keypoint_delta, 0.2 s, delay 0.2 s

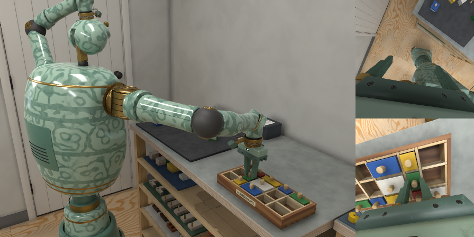R 271 617 1073, 0 100 -1, -50 1 86, 26. L -404 195 1527, 6 100 7, 78 0 -63, 110. Base. Camera 680, 0 34 94, 100 1 0

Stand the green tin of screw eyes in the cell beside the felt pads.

R491464539497501499503501502 L500500500 B500500500
